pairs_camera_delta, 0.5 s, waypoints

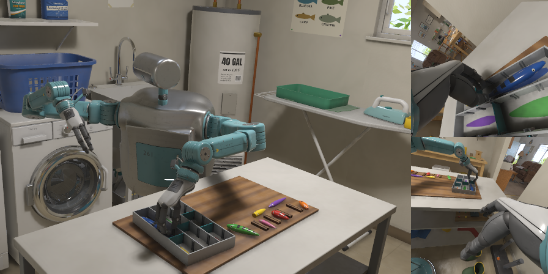R -416 21 1543, 39 83 40, 27 32 -91, 96, tips 15 -12 123, 21 106 124, 4 106 125. L -100 252 1210, -3 97 24, 57 -19 80, 20, tips 15 -28 124, 24 -64 125, 7 -64 126. Base. Camera 674, 7 -95 -31

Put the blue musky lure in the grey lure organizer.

L: position x=-3 y=-17 z=-8 grip=-1 thumb thumb_x=+0 thumb_y=-1 thumb_z=+0 index index_x=+0 index_y=+0 index_z=+0 middle middle_x=+0 middle_y=+0 middle_z=+0 | base forward=+0 left=+0 turn_left=+0.0
